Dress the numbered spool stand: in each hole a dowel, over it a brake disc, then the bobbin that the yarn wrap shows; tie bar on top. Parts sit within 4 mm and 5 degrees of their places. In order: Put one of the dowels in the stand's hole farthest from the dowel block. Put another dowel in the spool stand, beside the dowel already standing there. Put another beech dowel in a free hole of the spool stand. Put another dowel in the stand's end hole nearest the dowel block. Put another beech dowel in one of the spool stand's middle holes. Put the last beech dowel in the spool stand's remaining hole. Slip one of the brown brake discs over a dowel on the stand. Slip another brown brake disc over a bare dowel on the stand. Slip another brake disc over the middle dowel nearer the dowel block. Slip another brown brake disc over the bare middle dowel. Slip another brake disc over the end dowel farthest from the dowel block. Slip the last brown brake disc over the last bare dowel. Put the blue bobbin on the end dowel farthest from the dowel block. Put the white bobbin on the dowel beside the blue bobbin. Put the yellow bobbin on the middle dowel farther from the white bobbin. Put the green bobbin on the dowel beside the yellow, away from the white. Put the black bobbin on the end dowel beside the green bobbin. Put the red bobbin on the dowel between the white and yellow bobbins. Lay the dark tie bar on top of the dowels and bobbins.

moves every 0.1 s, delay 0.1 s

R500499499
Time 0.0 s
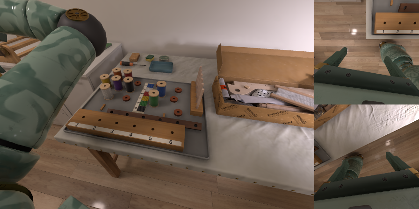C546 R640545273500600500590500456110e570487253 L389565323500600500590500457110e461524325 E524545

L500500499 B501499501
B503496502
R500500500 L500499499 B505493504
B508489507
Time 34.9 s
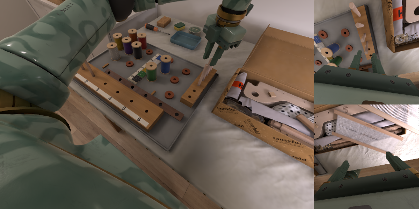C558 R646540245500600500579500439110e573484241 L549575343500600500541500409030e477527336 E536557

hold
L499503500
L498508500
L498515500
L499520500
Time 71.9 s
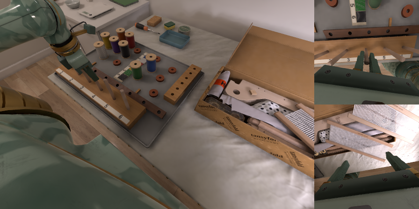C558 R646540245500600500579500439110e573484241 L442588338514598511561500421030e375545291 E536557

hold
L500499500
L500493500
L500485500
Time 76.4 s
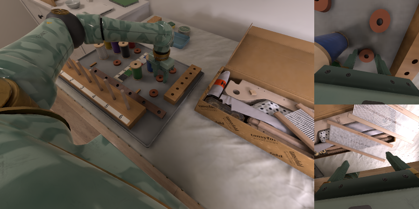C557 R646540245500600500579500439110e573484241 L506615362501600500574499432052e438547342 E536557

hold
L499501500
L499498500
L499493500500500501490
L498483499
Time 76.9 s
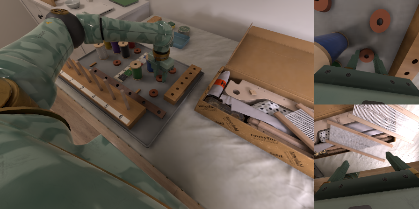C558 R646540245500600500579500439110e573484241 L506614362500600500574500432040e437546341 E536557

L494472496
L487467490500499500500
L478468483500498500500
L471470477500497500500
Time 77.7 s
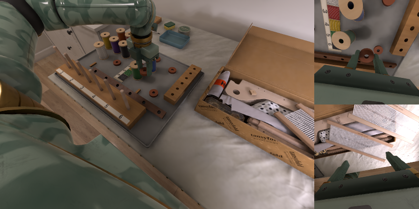C558 R646540245500600500579500439110e573484241 L485590346501600501577500436040e413535334 E536557

L464473472499498501500
L464473472499497501500
L463473472499497500500
L465476473499497500500
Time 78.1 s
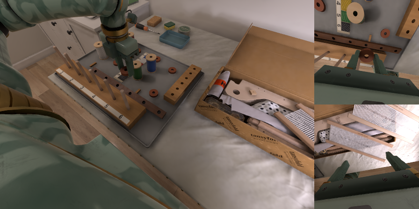C558 R646540245500600500579500439110e573484241 L469578335501600501579500439040e398533324 E536557

L468480476
L474487481500498501500
L482496486
L490502491499499501500
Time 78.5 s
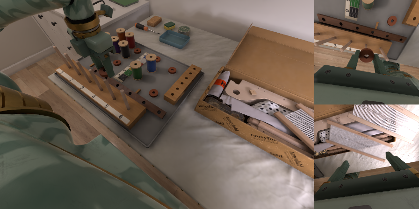C557 R646540245500600500579500439110e573484241 L458573327501600501581500441040e389536315 E536557

L495505496
L498504499
hold
L500500499
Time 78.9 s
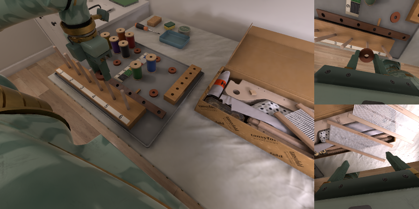C558 R646540245500600500579500439110e573484241 L457574326500600500581500442040e388536314 E536557

hold
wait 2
L501502499
L501505498
L501508498
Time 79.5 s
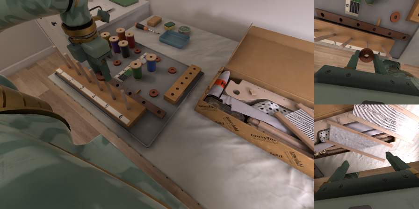C558 R646540245500600500579500439110e573484241 L457576325500600500581500442040e388536314 E536557

L500510498
L500509498
L500506499
L500503500
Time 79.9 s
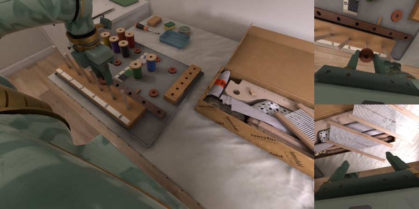C558 R646540245500600500579500439110e573484241 L458579325500600500581500442040e387537314 E536557

hold
hold
hold
L500502499
L500506499499500500500
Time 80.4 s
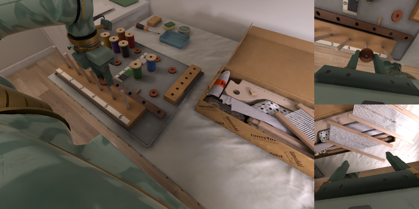C558 R646540245500600500579500439110e573484241 L458580325500600500581500442040e387537313 E536557

L499512499496500503500
L499517499492500506500
L499519500489500508500
L499519499487500509500
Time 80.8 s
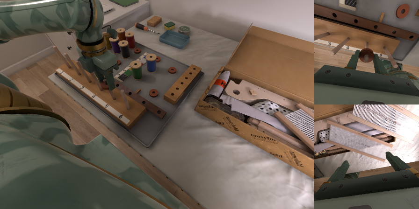C558 R646540245500600500579500439110e573484241 L457587325492599489581500442040e391537317 E536557

L499519499486500510500
L499519499487500509500
L499521499489500507500
L499522499492500506500e514501512
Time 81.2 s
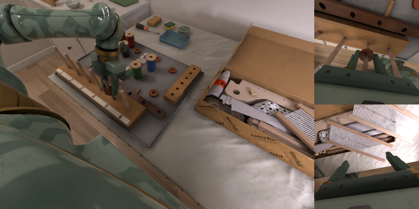C558 R646540245500600500579500439110e573484241 L457596325479593470581500442040e398538325 E536557

L500522499
L500520499
L500514499500500499500
L500507500500500500512
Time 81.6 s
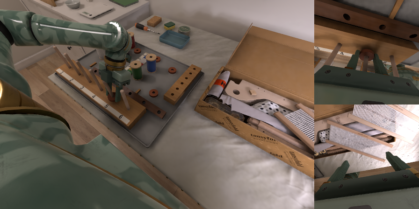C558 R646541245500600500579500439110e573484241 L457605324476591467581500442040e401539327 E536557

L500503500500500500500
hold
hold
L499499499
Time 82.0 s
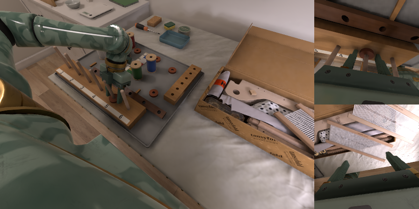C558 R646541245500600500579500439110e573484241 L457606325477591467581500442052e402539327 E536557

L500494499
L500486500
L500474501
L500466503501500500500
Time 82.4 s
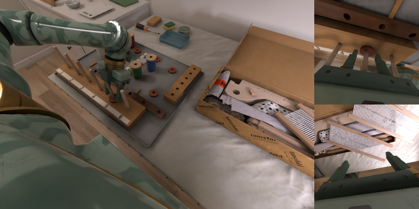C558 R646541245500600500579500439110e573484241 L457599325477591467581500442052e401538327 E536557

L501468510502501499500
L502473521503501498500
L504484535504501497500
L505493547506502496500
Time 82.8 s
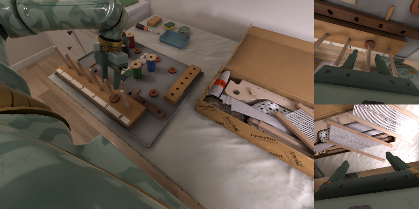C557 R646541245500600500579500439110e573484241 L459588334480594471581500441052e401535327 E536557

L504499552507503495500
L501501554507503495500
L497501554508503495500
L493501554509503494500
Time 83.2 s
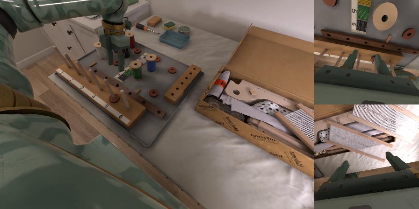C558 R646541245500600500579500439110e573484241 L459588357486597481578499438052e405535330 E536557

L488501553509503494500
L485501551508503494500
L481502550508503494500
L479503547508503494500e502500502
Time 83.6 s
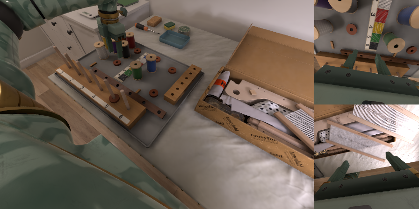C558 R646541245500600500579500439110e573484241 L453588379495600493575499434052e407536331 E536557

L482506537506502495500
L487507528505502497500
L492508516
L497506506502501499500
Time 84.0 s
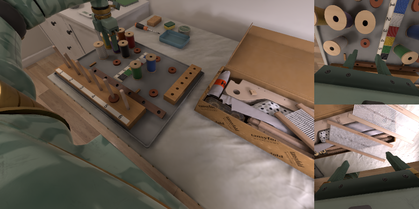C558 R646540245500600500579500439110e573483240 L448591392500600499574499432052e408536332 E536557

L499504502
L499501500501500500500
hold
hold
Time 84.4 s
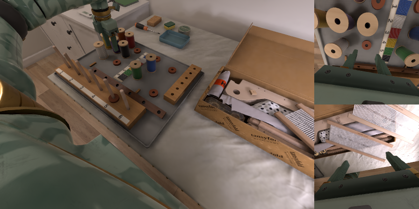C558 R646540245500600500579500439110e573483241 L447592392500600500574500432052e408537332 E536557

hold
L500504500
L500509500
L500517500
L500525500
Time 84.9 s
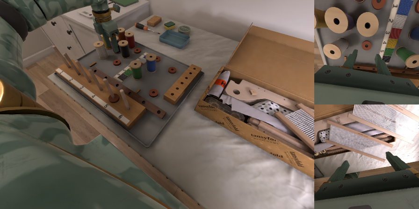C558 R646540245500600500579500439110e573483241 L447595392500600500573500432052e408538332 E536557

L500529500
L500530499
L500528499
L500526499
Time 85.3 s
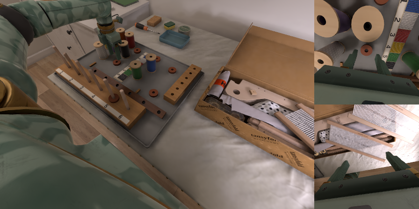C558 R646540245500600500579500439110e573483240 L448608393500600500574500432052e410542332 E536557

L500519499
L500511500
L500504500
hold
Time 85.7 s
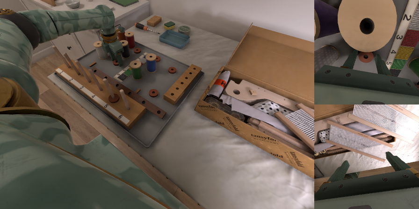C557 R646540245500600500579500439110e573483241 L448615393500600500574500432052e410544333 E536557

hold
L500501500500500500483
hold
hold
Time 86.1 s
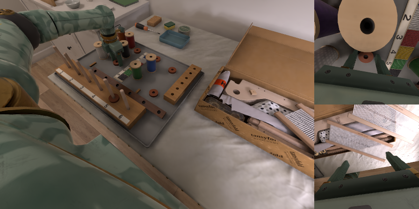C557 R646540245500600500579500439110e573484241 L448615393500600500573500432041e410544333 E536557

L499501500
hold
L499496500
L499488499500500501490
L496476497500499500500
L491467493
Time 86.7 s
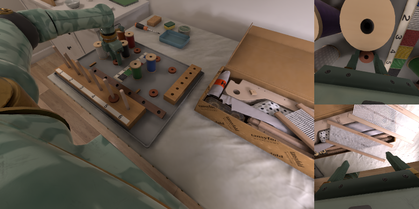C558 R646540245500600500579500439110e573483240 L448611392500600500574500432041e409542332 E536557

L484465486500499500500
L477466480500498500500
L471467475499497500500
L468468472499497500500
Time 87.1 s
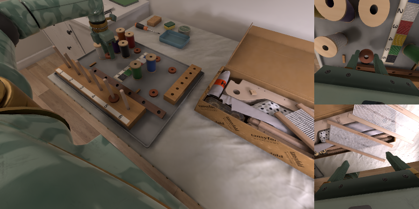C558 R646540245500600500579500439110e573483240 L439597386500600501575500434041e397538324 E536557

L467468471499497500500
L467468471499497500500
L467468472499497500500
L467469472499497500500
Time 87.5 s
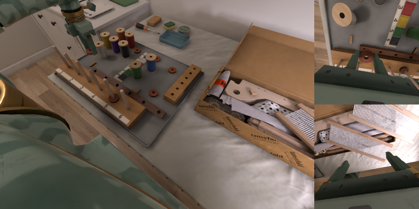C558 R646540245500600500579500439110e573483241 L425583374501600501578500438041e385536311 E536557

L469473474499497501500
L473479477499497501500
L480489482499498500500e490501482
L486497488e493504487
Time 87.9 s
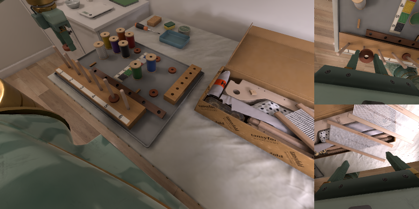C558 R646540245500600500579500439110e573483241 L413573364500600500581500441041e379536301 E536557

L493503494500499500500
L497505497
hold
L500501500
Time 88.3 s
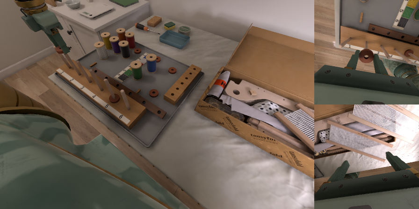C558 R646541245500600500579500439110e573484241 L410575362500600500582500442041e378537299 E536557

hold
hold
hold
L500502500
L499505501
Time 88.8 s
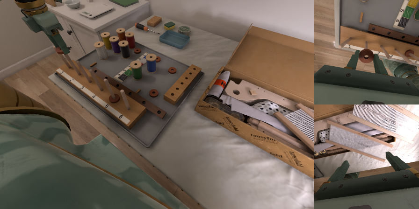C558 R646541245500600500579500439110e573484241 L410575362500600500581500442041e378537299 E536557

L499508501
L499509501
L500508500
L500506499
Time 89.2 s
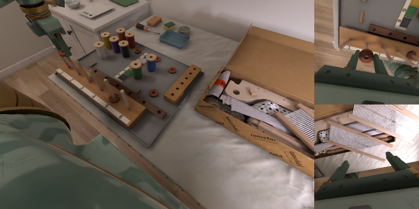C558 R646541245500600500579500439110e573484241 L410579362500600500582500442041e378538299 E536557

L500503499
hold
hold
L500503500
L500507499499500501500
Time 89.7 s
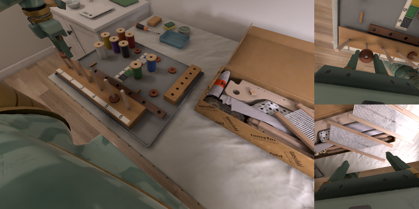C558 R646541245500600500579500439110e573484241 L410580362500600500582500442041e378538299 E536557

L499511499495500503500
L499516499492500505500
L499519499489500508500
L499519499487500510500
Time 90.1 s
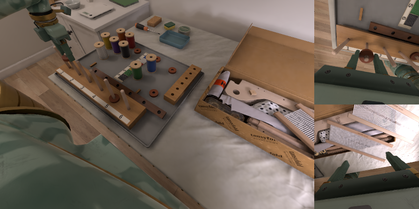C558 R646541245500600500579500439110e573484241 L410586362494599492582500442041e381537304 E536557

L500519499486500510500
L499520499487500509500
L499521499489501508500
L499522499492501506500
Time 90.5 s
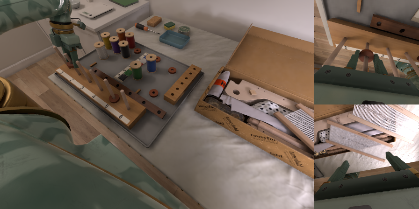C558 R646541245500600500579500439110e573484241 L409595362480594472582500442041e388537314 E536557

L500522499496500503500
L500520499
L500514499
L500507499500500500511
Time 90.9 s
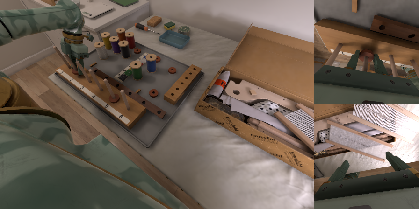C558 R646541245500600500579500439110e573484241 L410604362476591467581500442041e390539317 E536557

L500503500
hold
hold
L500499500
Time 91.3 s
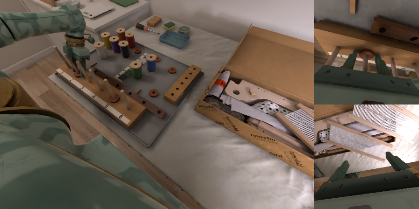C557 R646541245500600500579500439110e573484241 L410606362476591466581500442052e391539318 E536557

L500493500
L500485500
L500474500
L502465501501500500500
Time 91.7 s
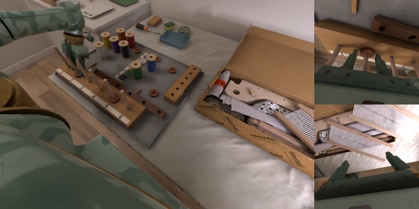C558 R646541245500600500579500439110e573484241 L410601362476591467581500442052e390538317 E536557

L510467506
L519473512502501499500
L532485519503501498500
L542494523504501497500
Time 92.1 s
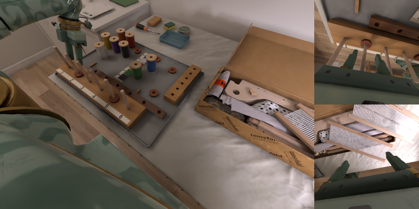C558 R646541245500600500579500439110e573484241 L416588365478592469581500441052e394538321 E536557

L548499526504502497500e531499528
L550500527505502497500
L550499528505502497500
L549500526505502497500
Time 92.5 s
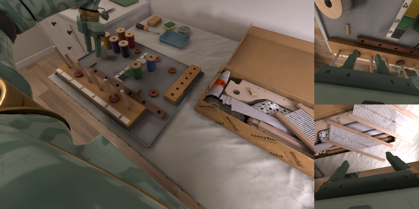C558 R646541245500600500579500439110e573484241 L437588376481595475580500439052e408537332 E536557

L550500524505502496500
L551500520505502496500
L551501515505502496500
L552500509506501496500
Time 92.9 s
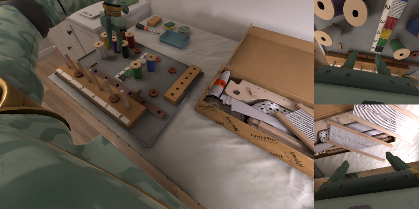C558 R646540245500600500579500439110e573484241 L459588386485597481578500437052e425538339 E536557

L552500503506501496500
L552500497505502496500
L553501492505502496500
L554501488505502496500
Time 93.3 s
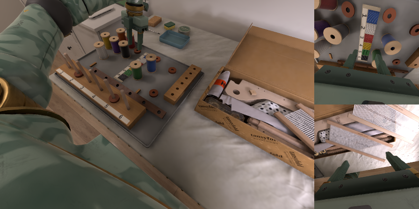C558 R646540245500600500579500439110e573484241 L482588386491599489576500435052e437539342 E536557

L554500486504502496500
L554499486504502496500
L553500487505502496500
L550501487504501496500
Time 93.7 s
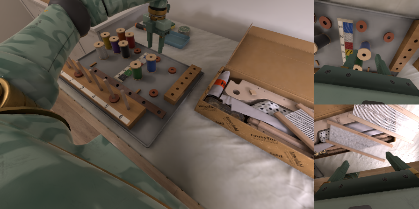C558 R646540245500600500579500439110e573484241 L506588380496600495575500433052e450539343 E536557

L540505489503501497500
L530507492503501497500
L517507495
L507506497
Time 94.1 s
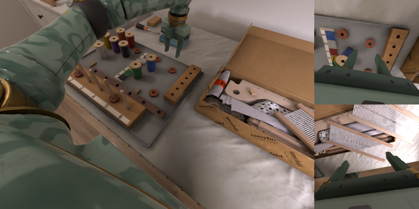C558 R646541245500600500579500439110e573484241 L522591376500600500574500432052e458541342 E536557

hold
hold
hold
hold
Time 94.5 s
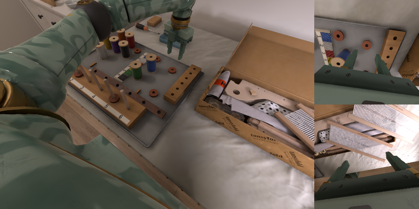C558 R646540245500600500579500439110e573484241 L522592376500600500574500432052e459542342 E536557

hold
L500504500
L500509500
L500517500
L501524499
